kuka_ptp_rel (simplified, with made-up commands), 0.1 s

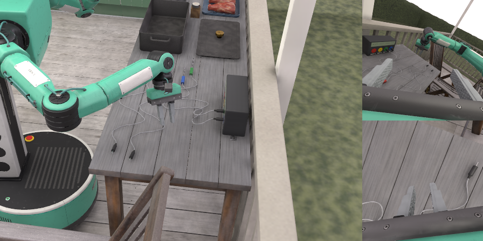R joints 88 53 -85 98 -110 100 -71, 635 -383 107, 14 -32 -94, -92 -40 0, 27. L joints 28 52 1 135 -75 53 1, 453 177 329, 37 -93 -8, -89 -38 25, 110. Torso joints 531. Base. Camera 598 -1526 1054, 6 77 -64, 100 -3 5

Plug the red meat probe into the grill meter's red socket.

R: PTP_REL {A1 -0.02, A2 1.43, A3 -0.16, A4 1.53, A5 0.76, A6 1.11, A7 4.34}
